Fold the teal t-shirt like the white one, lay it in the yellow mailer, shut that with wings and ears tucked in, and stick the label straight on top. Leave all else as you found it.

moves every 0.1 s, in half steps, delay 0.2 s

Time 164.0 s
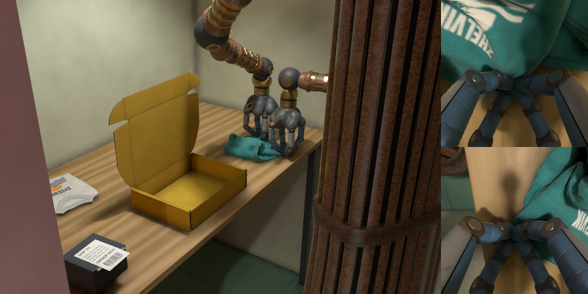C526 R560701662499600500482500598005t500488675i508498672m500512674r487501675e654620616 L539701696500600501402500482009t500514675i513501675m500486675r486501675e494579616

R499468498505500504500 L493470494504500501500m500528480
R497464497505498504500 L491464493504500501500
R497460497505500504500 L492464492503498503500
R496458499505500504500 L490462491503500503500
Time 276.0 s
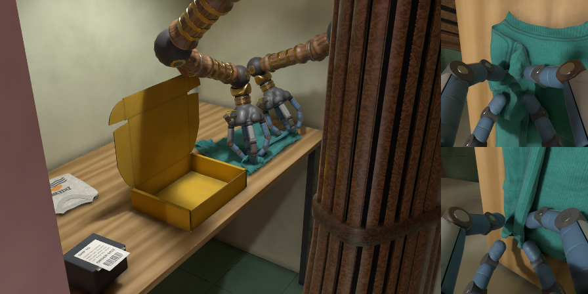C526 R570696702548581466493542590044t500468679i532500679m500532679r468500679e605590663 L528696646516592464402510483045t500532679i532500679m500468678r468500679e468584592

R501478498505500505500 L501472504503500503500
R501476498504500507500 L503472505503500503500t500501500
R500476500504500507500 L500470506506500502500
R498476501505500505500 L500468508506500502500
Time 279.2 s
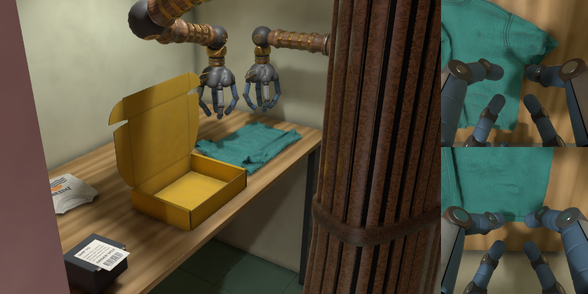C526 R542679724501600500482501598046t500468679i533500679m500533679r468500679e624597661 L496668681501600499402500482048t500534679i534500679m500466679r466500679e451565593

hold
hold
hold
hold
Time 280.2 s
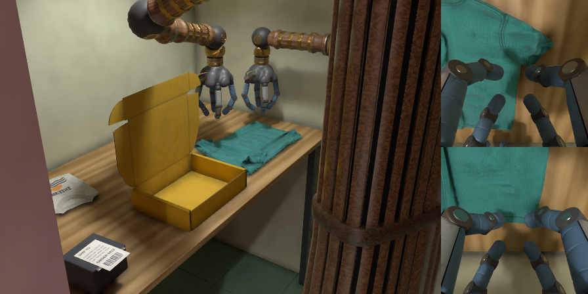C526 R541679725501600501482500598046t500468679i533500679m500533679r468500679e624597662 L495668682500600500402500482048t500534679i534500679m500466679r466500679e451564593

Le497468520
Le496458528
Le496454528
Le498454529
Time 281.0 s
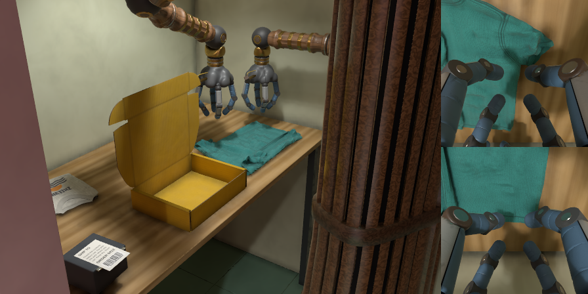C526 R541679725501600501482500598046t500468679i533500679m500533679r468500679e624597662 L495668682499600500402499482048t500534679i534500679m500466679r466500679e449551600

hold
hold
hold
R500504500 L494506498
R500510500 L488514499
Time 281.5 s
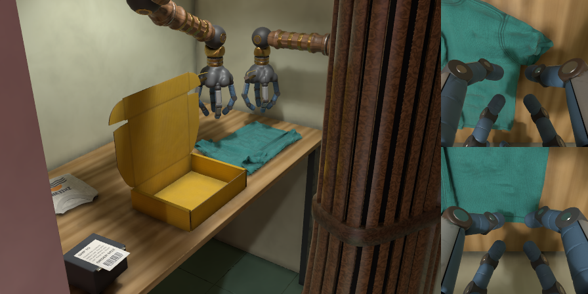C526 R541679725501600501482500598046t500468679i533500679m500533679r468500679e624597662 L495668682500600500402500482048t500534679i534500679m500466679r466500679e449549602

R498514499 L484520500
R498516501 L482522499
R498516501 L480526499
R498518501499498502500 L482530499
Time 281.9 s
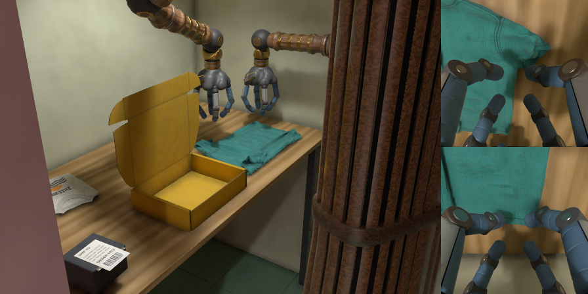C526 R541682725501600500482500598046t500468679i533500679m500533679r468500679e623596662 L492672682500600499402500482048t500534679i534500679m500466679r466500679e449551601

R498520501 L482532499499498502500e516516509
R499522504 L484532500
R498522501 L485534500
R498524501 L488536499
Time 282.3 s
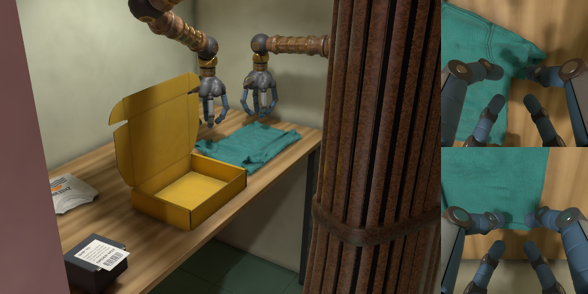C526 R540687726500600500481500598046t500468679i533500679m500533679r468500679e621596662 L488679682499600499402499481048t500534679i534500679m500466679r466500679e451554601

R498522501 L490536499499500502500
R498522501 L492536498
R498520501 L494534498
R498520501 L496534499
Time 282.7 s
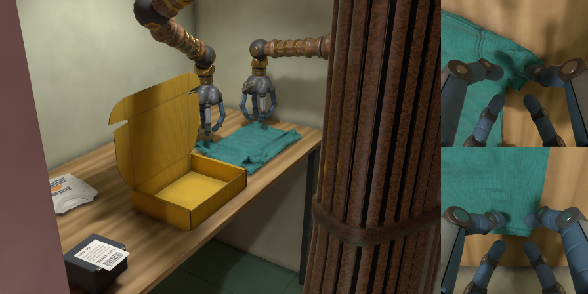C526 R539692727500600500481500598046t500468679i533500679m500533679r468500679e618595662 L485687683499600498402499481048t500534679i534500679m500466679r466500679e454559601

R498518501 L498532499e525522513
R499516502 L498528499499500502500e527516516
R499512502 L499524498
R500510500 L501520498
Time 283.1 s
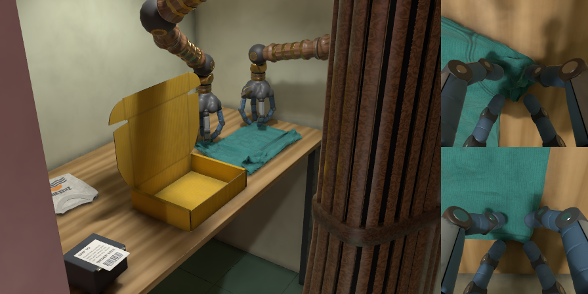C526 R538697728500600500481500598046t500468679i533500679m500533679r468500679e614594663 L483695683499600498402498481048t500534679i534500679m500466679r466500679e458564602

R501504498 L501510498
R501500496 L501502498
hold
hold
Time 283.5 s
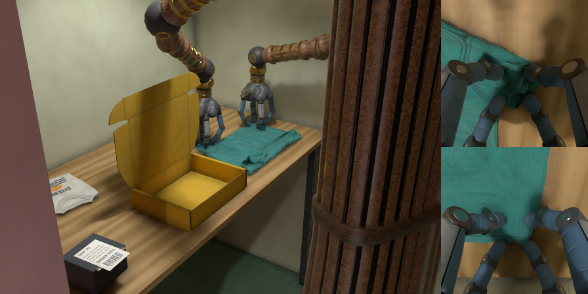C526 R537699728500600500481500598046t500468679i533500679m500533679r468500679e612593663 L483699683498600498402498481048t500534679i534500679m500466679r466500679e461566603

hold
R503500497 L503500497
R503502497 L503502497
L501504498
R501500498 L501504498
L502504499
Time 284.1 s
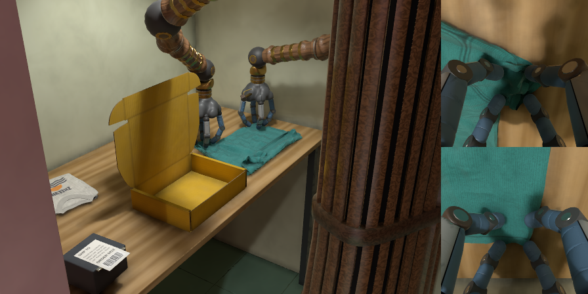C526 R537700728500600500481500598046t500468679i533500679m500533679r468500679e611593663 L483699683498600498402498481048t500534679i534500679m500466679r466500679e461567603

R502500499 L502504499
R503502497 L501504498
L501506498m500500501
Rr499501500
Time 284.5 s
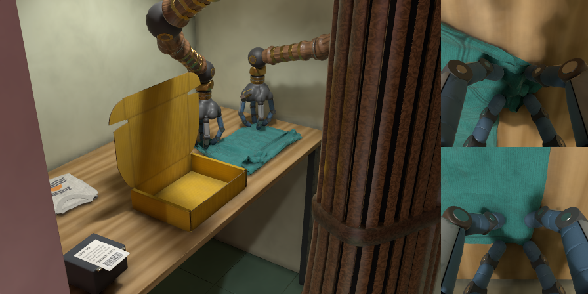C526 R537700728500600500481500598046t500468679i533500679m500533679r468500679e611592663 L483700683498600498402498481048t500534679i534500679m500467678r467500679e462568603

R502502499t500499500 L501504496m500499501
R502504499 Lm500499501r499500501
Rr498500500 Lt500500501
Lm500498502
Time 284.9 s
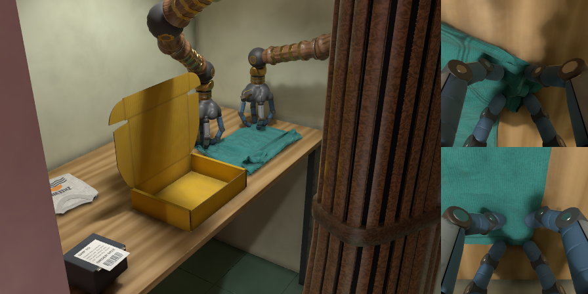C526 R537701728500600500481500598046t500468679i533500679m500533679r468500678e610592663 L483701683499600498402498481047t500534678i534500679m500467678r467500678e462568603

Rr498500501 L501504498i500500501
hold
Lm501498501
Rt500502501i498500501m500498501r501500501 Lt500498500i497500500m500500501r502500500
Rt500504499i494500498m500493498r506500498 Lt500495498i492500497m500506498r507500498
Rt500513494i480500491m500480491r519500491 L501504498t500490496i486500494m500513495r513500495
R503502497t500521489i470500484m500471484r530500484 Lt500489495i485500493m500515493r515500493
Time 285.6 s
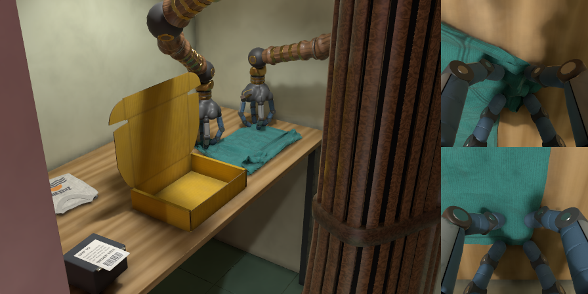C526 R537700728500600500481500598044t500468679i532500679m500532679r468500679e610592663 L483700683499600498402498481045t500533679i533500679m500468679r467500679e462568603

Ri475500486m500475486 Lt500491496i488500494m500513494r512500494
R503498497t500512494i484500491m500484491r516500491 Lt500489495i485500492m500516492r516500492
R503500497t500505498i490501495m501490495r510501495 L501500496t500493497i489500495m500511495r511500495
Rt500503500i494501498m501494498r506501498 Lt500496499i494500498m500506498r506500498
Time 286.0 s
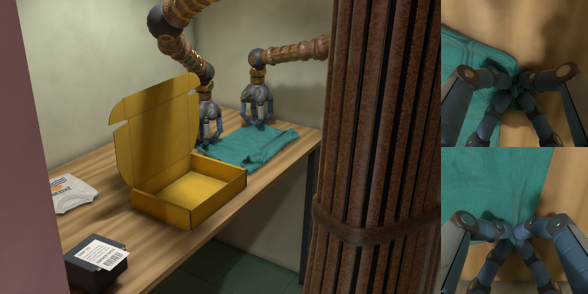C526 R537701728500600500481500598009t500484672i513499670m499513670r487499670e610593663 L483701683498600498402498481016t500520673i516500671m500484672r484500672e463568603

R501500496t500500501i498501500m501498500r503501500 L501504498t500500501i500500501m500500501r500500501
R503502497t500498502i501501502m501501502r499501502 L501504498t500503503i503500503m500497503r497500503
R502502499t500497503i503501503m500504503r497501503 L501506498t500504503i505500504m500495503r495500503
R502502499t500495503i505501503m500505503r495501503 Lt500505504i506500504m500494504r494500504
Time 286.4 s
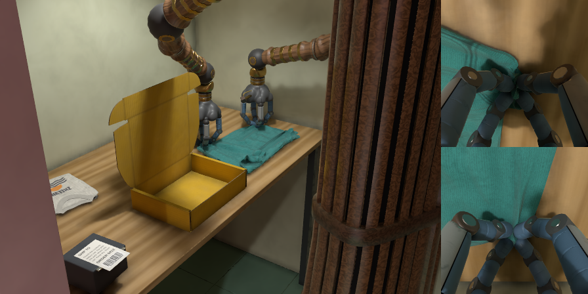C526 R537702728500600500481500598011t500483673i513499672m500514672r486499672e610592662 L483702683498600498402498481013t500517673i515500672m500485673r485500672e463569603

Rt500495503i505500503m500505503r494501503 L503504497t500506504i506500503r494500503
Rt500495503i505500503m500505503r495500503 Lt500507504i506500503m500494504r495500503
Ri505500503m500505503r496500503
Rt500495504i505500503m500505503r496500503 Li505500503m500494504r495500503
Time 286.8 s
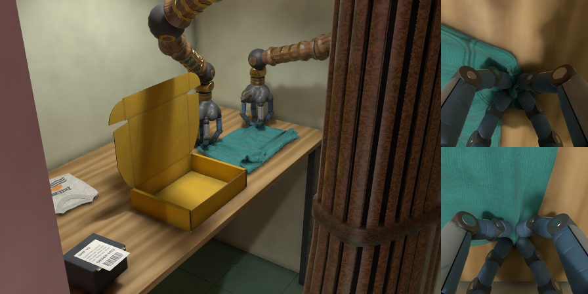C526 R537702728500600500481500598016t500482675i517500675m500518675r481500675e610592663 L483702683498600498402498481016t500518675i519500675m500482675r480500675e463569603

Ri505500504m500505504r496500503 L501506496t500505504i505500503m500494504r496500503
Rt500499501i498500500m500498500r503500499 Lt500501501i499500499m500501500r502500499
Rt500505498i489500495m500490495r511500494 L501506498t500495498i489500495m500510495r511500495
R503506497t500506497i489500494m500489494r512500494 Lt500492496i485500492m500514492r515500492
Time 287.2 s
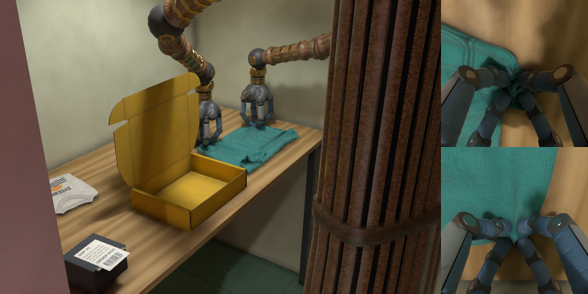C526 R537701728500600500481500598019t500480676i520500677m500520677r479500677e610592663 L483701683498600498402498481019t500520676i521500676m500481676r479500677e463569603

R503502497t500505498i490500495m500491495r510500495 L503504497t500491496i485500492m500514492r515500492
Rt500508495i486500491m500485491r515500491 Lt500486492i479500486m500521486r522500485
Rt500512493i481500488m500481488r519500487 Lt500486491i477500485m500522485r523500484
R503502497t500515490i476500483m500476483r524500483 L503504497t500485491i476500484m500523484r524500484
